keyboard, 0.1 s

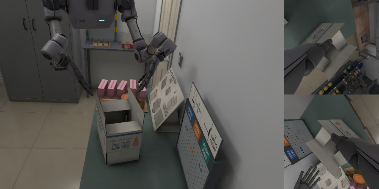R -185 514 966, 96 5 28, 4 95 -31, 29, tips 56 104 74, 30 143 97, 5 153 102, -20 144 97, -44 120 88. L 11 513 1030, -94 5 -32, -14 -95 28, 28, tips 56 -104 74, 30 -141 100, 5 -153 102, -20 -145 97, -44 -120 88. Base. Camera 1803, 4 53 84, 100 -8 0

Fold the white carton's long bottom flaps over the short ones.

R> d1 f16 s10 L> d7 f16 s7
